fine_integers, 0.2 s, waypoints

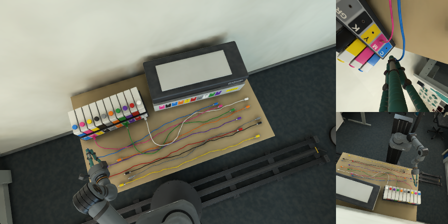R 555 371 97, 85 31 -43, -41 -16 -90, 15. Base. Camera 316 -45 1303, 26 -8 -96, -32 -95 -1
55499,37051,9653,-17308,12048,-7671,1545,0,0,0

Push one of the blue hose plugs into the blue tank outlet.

56323,37299,9153,-16549,13444,-8545,38,1,12,1
